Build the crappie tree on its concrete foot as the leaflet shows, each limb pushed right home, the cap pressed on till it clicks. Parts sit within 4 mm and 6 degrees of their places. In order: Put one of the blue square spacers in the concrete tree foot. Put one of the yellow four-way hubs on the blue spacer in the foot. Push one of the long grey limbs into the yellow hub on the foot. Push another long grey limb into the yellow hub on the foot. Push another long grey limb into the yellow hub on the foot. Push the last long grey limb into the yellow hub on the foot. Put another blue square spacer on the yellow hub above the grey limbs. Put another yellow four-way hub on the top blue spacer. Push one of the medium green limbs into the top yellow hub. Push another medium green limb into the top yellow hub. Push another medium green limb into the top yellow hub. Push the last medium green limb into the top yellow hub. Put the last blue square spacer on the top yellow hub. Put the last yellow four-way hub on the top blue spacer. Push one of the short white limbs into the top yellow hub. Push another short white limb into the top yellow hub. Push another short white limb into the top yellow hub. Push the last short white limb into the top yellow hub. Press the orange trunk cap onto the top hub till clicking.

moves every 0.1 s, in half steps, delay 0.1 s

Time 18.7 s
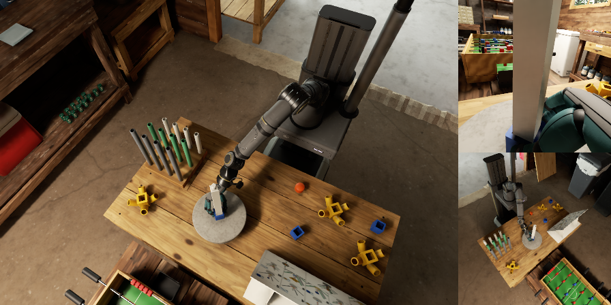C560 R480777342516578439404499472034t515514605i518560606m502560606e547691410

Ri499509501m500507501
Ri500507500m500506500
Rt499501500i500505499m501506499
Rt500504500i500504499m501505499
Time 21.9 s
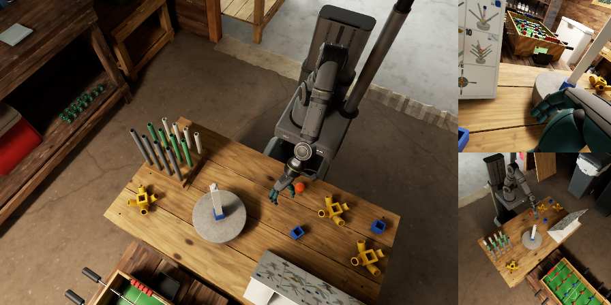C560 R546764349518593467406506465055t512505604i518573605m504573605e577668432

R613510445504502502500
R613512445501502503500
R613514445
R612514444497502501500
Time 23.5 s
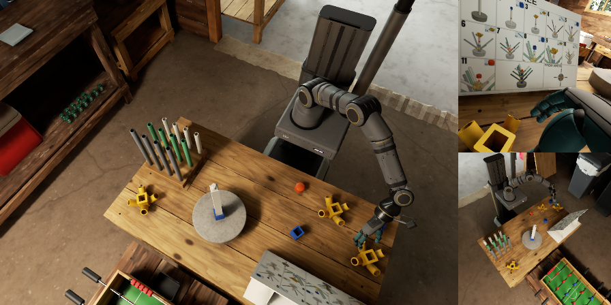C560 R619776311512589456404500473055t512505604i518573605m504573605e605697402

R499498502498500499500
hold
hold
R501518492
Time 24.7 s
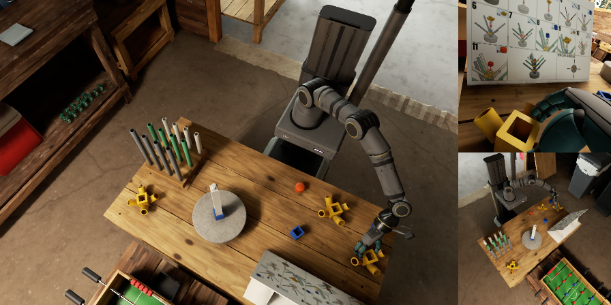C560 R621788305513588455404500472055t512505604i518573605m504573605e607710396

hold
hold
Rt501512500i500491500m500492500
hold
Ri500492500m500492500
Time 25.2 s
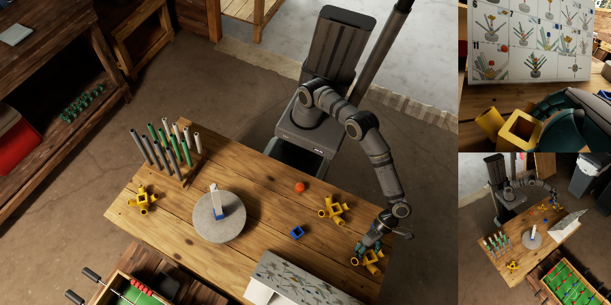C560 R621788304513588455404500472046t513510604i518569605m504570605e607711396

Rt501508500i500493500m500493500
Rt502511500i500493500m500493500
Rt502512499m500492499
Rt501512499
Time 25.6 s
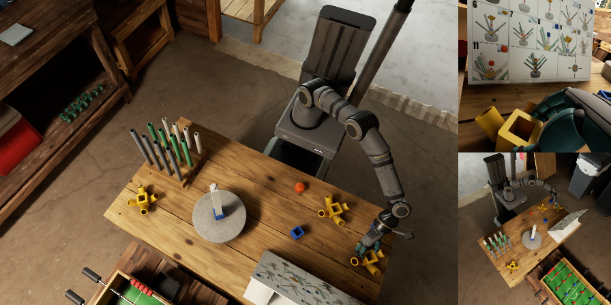C560 R621788304513588455404500472039t514513605i518565606m503565606e607711396

hold
hold
R497482501
R497464501
R497454501
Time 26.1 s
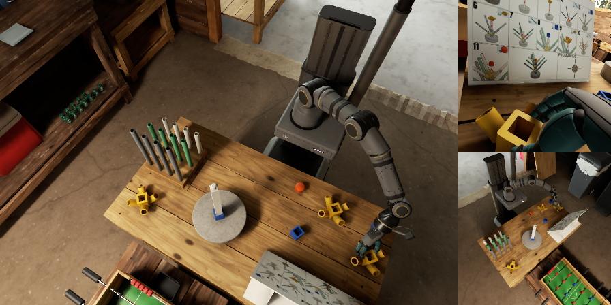C560 R621787304513588455404500472039t514513605i518565606m503565606e607710396

R497456501
R499472502
R500484500
hold
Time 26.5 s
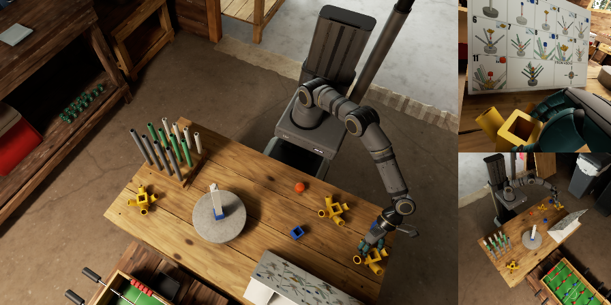C560 R621781304513588455404500472039t514513605i518565606m503565606e606706397

hold
hold
R479486517499504502500e503474514
R461472535496506505500
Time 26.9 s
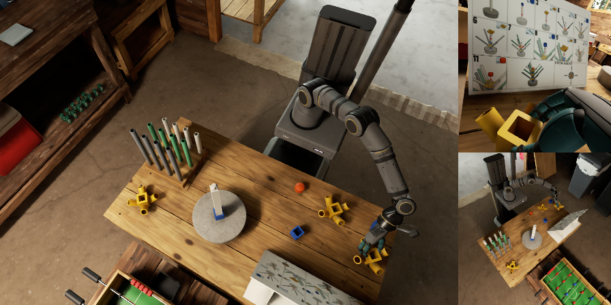C560 R621780304513588455404500472039t514513605i518565606m503565606e606706397

R439454554493510506500
R427446567491512505500
R419440572491512505500
R416436573489512504500
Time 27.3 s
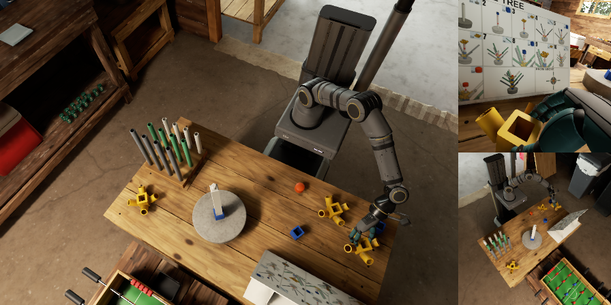C560 R611773314508586450403496478039t514513605i518565606m503565606e604694404

R414432572490510502500
R415430570491508500500
R411426568490504498500
R413426565491502496500
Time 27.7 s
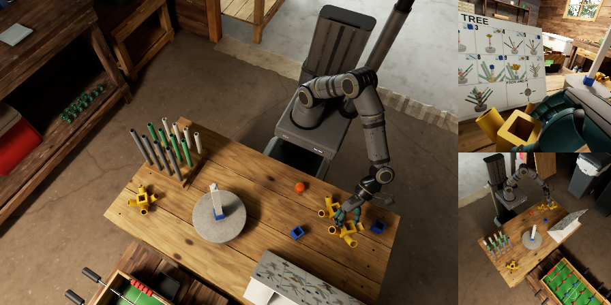C560 R598762325504583445402494483039t514513605i518565606m503565606e598679416

R412424562489502495500
R411424559490500493500
R410422557490498493500
R409420554491496492500
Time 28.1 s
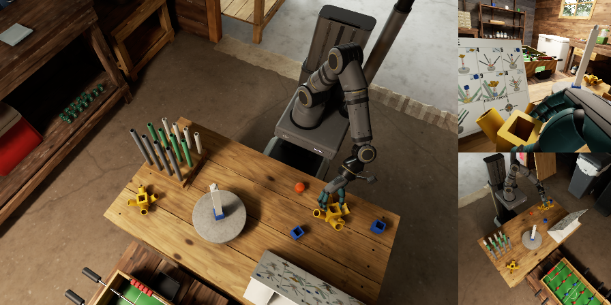C560 R581747338507579439401496484039t514513605i518565606m503564606e587669432

R408420552491494490500
R408420547491494490500
R405422544491492490500e443510606
R404420539491492490500e444518598
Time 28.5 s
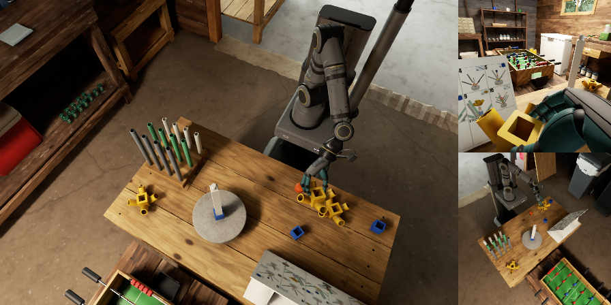C560 R565733347514574435402501480039t514513605i518565606m503564606e576665453

R402422536492490488500
R400422531494490489500
R396424524495490491500
R394426519497490492500
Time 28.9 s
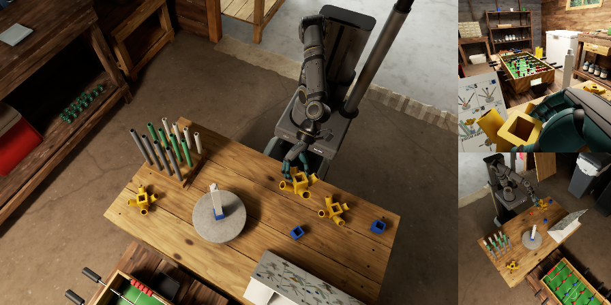C560 R548719354524570432404507474039t514513605i518565606m503564606e566669469

R390428511499490493500
R388434506500490496500
R385440498503490499500
R383446493506492502500
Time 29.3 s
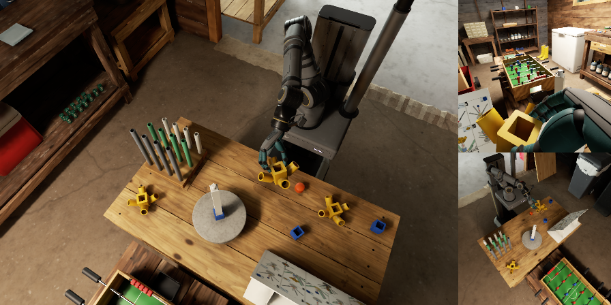C560 R531707356530568433406511469039t514513605i518565606m503564606e555674474

R381454483509494504500
R380460476512498507500
R381470468514500513500
R383476464516504518500
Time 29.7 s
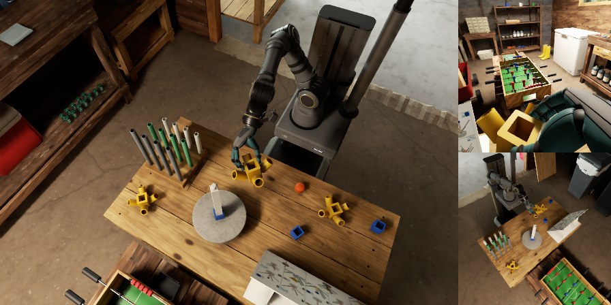C560 R509699354532572438407511465039t514513605i518565606m503564606e544678467

R388486458519506521500
R396492457518508523500
R415498459516510522500
R436500468514508519500
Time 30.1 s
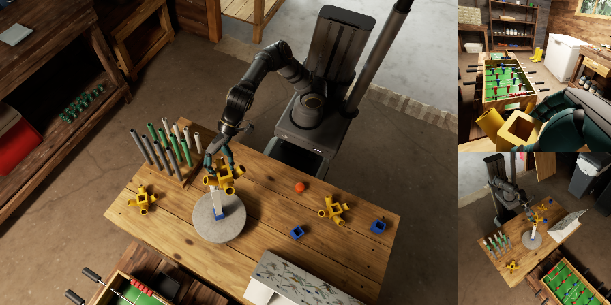C560 R489697348523581447406505468039t514513605i518565606m503564606e536681451

R463500480508506512500
hold
hold
hold
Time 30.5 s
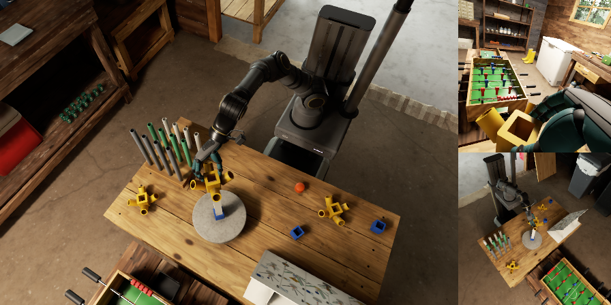C560 R480697344515586452404500471039t514513605i518565606m503564606e534684441

hold
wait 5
R502502501
R504506502498500499500
R503514503
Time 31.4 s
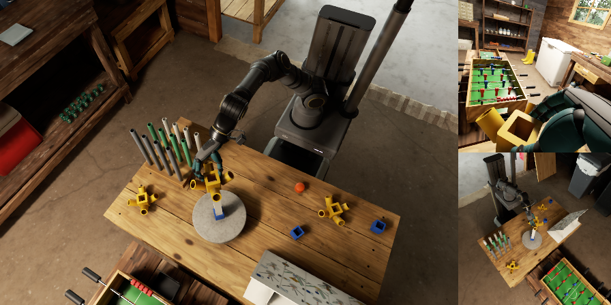C560 R480697344514586451404499471039t514513605i518565606m503564606e534684441

R501520503
R502526501
R500528500
R500528500
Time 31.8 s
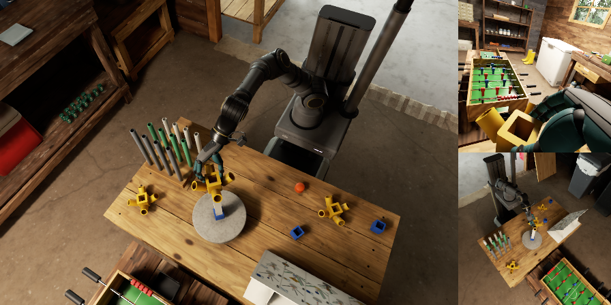C560 R480700344514586450404499471039t514513605i518565606m503564606e533684443

R499528502
R499532502
R500542500e500498509
R500560500e500498511
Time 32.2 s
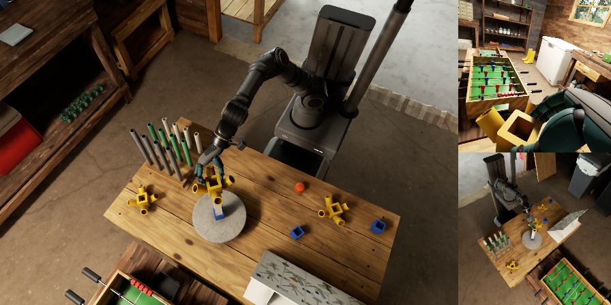C560 R480706344514586451404499472039t514513605i518565606m503564606e533684445

R500576500e497502512
R499588502e493506510
R500594500e492508508
R499596502e492508503
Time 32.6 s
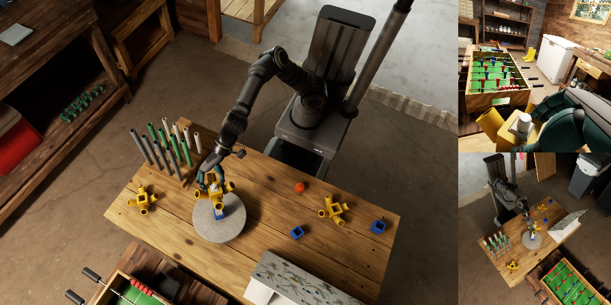C560 R480719344514586451404499471039t514513605i518565606m503564606e532684447

R500596500
R500596500
R500598500
R502598501
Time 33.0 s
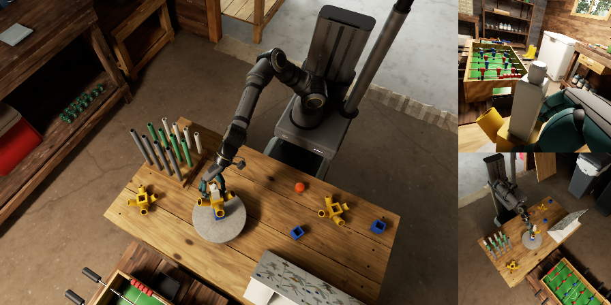C560 R480737344514586451404499472039t514513605i518565606m503564606e531686447

R502596501e494510478
R500586500e496508474
R499574502
R499554502
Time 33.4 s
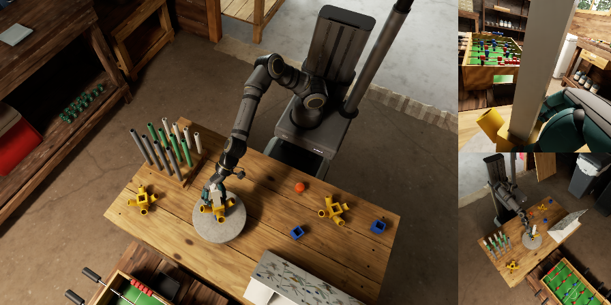C560 R480754344514586451404499471039t514513605i518565606m503564606e529689444

R502538501
R500518500e494510498
Re495506502
hold
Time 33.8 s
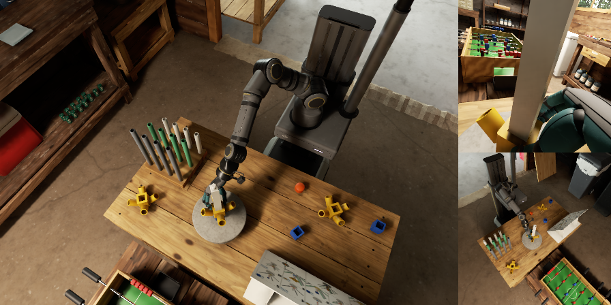C560 R480762344514586451404499471039t514513605i518565606m503565606e528690441

hold
hold
Rt498494499i500507500m500507500
Rt497484498i500511500m500509500
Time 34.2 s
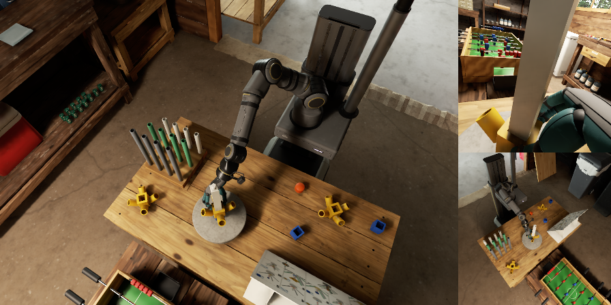C560 R480762344514586451404499472039t514513605i518565606m503565606e528691442

Rm500509500
R500500500m500507500
Rt499497500i500500499m500502500
Rt499499500i500497500m500499500
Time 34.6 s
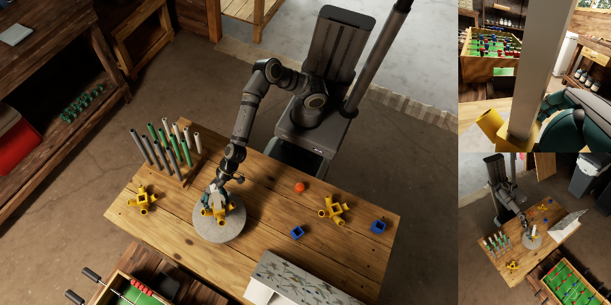C560 R480762344514586450404499472062t512501604i518575606m503575606e528691442

hold
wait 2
R497480512
R492460523
R488446532499504502500
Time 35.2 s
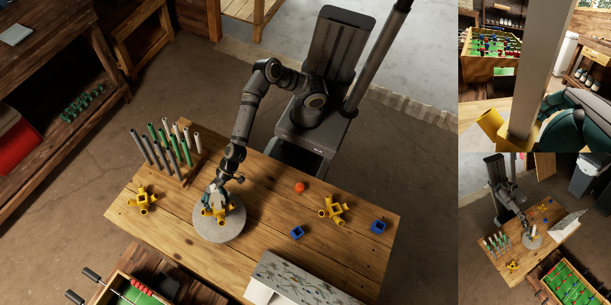C560 R480762344514586451404500471058t512502604i518572606m503573606e528690442

R488448532497508501500
R485458529492518503500m500500499
R484468526487528505500i500501499
R484476526483536508500e539464495
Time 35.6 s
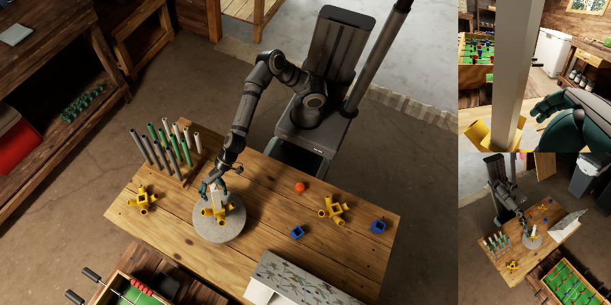C560 R478752350511585448403498476060t511500604i518572606m503573606e531686448

R484480528483538508500e530474500
R482482531481538509500
R482484531478538510500
R484488532477536512500
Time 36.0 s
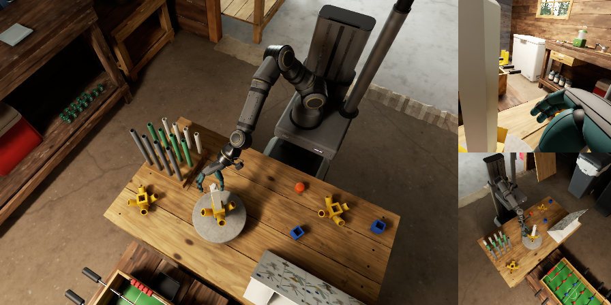C560 R475749354496580440400493496060t511500604i518573605m503573605e537680447

R484490532477536512500
R485494535477536514500
R484496537475534513500
R484500537474534515500
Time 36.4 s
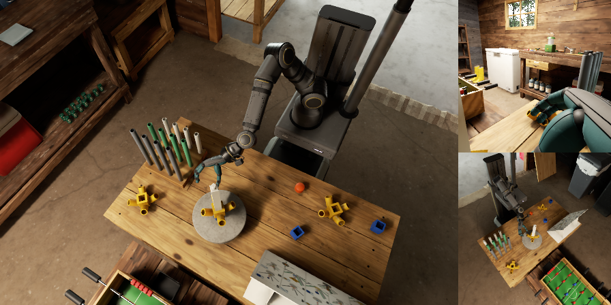C560 R471746361473569433404486523061t511500604i518573605m503573605e537680450

R482504536474532515500
R482508536475532517500
R481512538475532517500e474524491
R482516536475532517500e471530485
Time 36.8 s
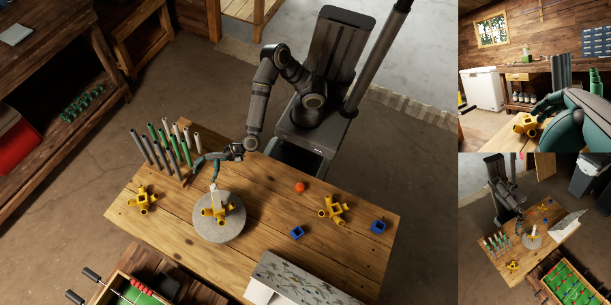C560 R468746367456556430411483542061t511500604i518573605m503573605e534683451

R480518535475532517500
R479520532474532519500
R478522532474532519500
R476526531474532519500
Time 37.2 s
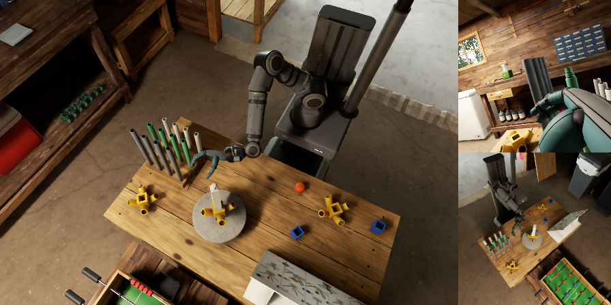C560 R464748374435537434425481564061t511500604i518573605m503573605e528689449

R475528528475530517500e469550465
R474530526475530517500e473552462
R473530523475532517500e476558461
R471532522475532517500
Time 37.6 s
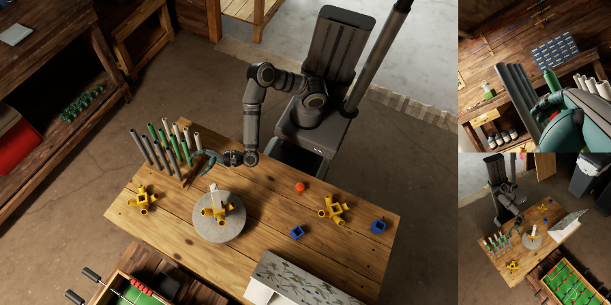C560 R459753380420519444441485579061t511500604i518573605m503573605e522698443

R472532520475532517500
R472532519476532516500
R473530517478530515500
R477524514482524512500
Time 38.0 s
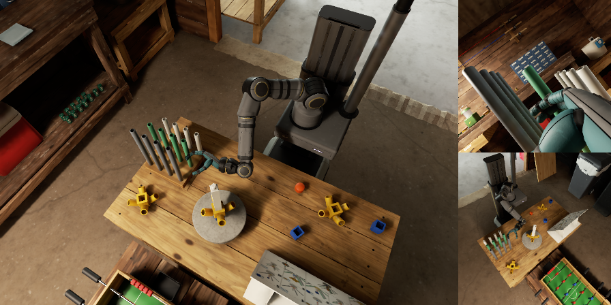C560 R453758384409502459459493591061t511500604i518573605m503573605e518710437

R483518510486518507500
R489512506491512505500
hold
hold
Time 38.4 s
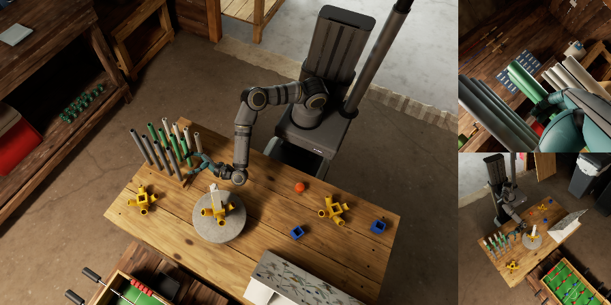C560 R450761387404493472472500596061t511500604i518573605m503573605e516718434

hold
R485498495t502504500i500496500m500497500
R471498492501498498500t502510500i500494500m500495500
R461498490t501514500i500494500m500495500
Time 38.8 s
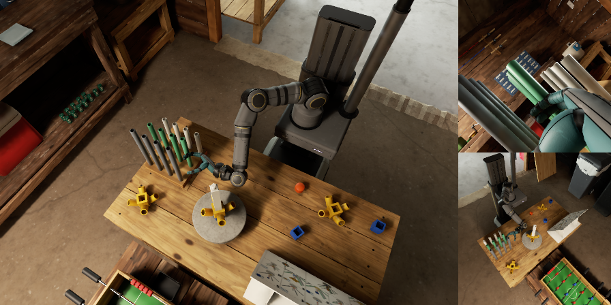C560 R449762387404493473472500596059t511500604i518573605m503573605e516719433

R461498490t500512500i500494500m500495500
R460496491500500500500t500505500i500495500m500495500
R460498491t500504500
R477498492t501506500i500496500
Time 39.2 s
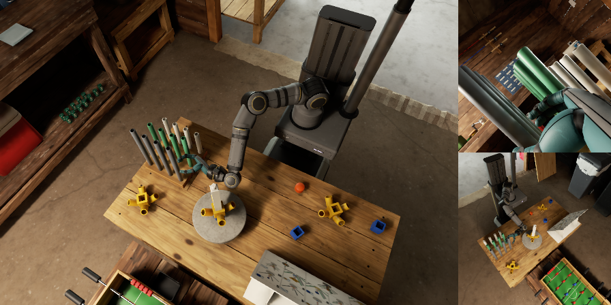C560 R442761385404493473473500596039t513514604i518565605m503566605e517722432

Rt500501500i500499500
R498498499t500505500i500496500m500498500
Rt500498500i500501500m501500500
Rm500501500
